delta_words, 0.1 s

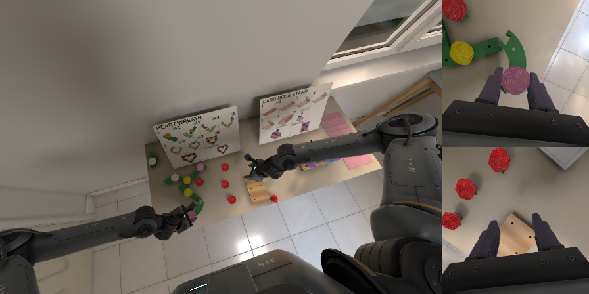R 149 786 165, -27 95 13, 43 0 90, 57. L -145 804 -40, 25 96 14, 49 0 -87, 43. Base. Camera 893, 0 93 36, 100 0 0

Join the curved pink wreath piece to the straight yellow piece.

R right 0 L right 6 away 3 cw 8 close 10 B500500500
